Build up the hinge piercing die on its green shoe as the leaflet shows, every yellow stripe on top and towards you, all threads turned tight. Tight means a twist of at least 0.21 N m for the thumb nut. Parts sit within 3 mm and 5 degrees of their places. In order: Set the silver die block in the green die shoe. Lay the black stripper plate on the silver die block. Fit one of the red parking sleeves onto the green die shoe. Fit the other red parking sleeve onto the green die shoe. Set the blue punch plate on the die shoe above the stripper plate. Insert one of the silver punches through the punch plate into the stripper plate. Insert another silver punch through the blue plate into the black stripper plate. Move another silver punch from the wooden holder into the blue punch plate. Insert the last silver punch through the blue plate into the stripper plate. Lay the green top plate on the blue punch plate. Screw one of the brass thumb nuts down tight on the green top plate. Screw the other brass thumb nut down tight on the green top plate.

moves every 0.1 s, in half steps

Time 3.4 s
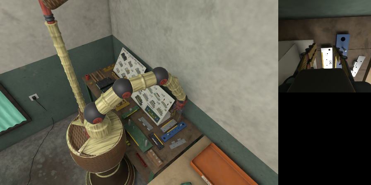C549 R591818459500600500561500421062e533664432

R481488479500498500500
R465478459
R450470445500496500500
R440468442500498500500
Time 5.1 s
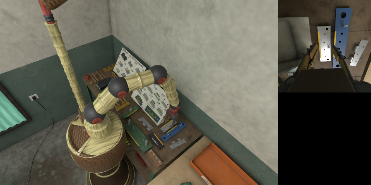C549 R575818444500600500563500422055e530655425

R498506498
R498506498502500500500
R498508498
R500508498
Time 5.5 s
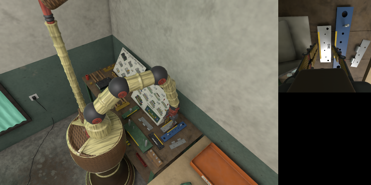C549 R574820444500600500563500422055e530657425

R500508498
R500508498
R498510498
R498510498
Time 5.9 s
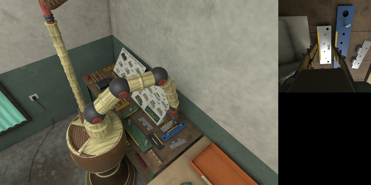C549 R575823444500600500563500422055e531659426

R498508498
R500506498
R498506498
R498506498
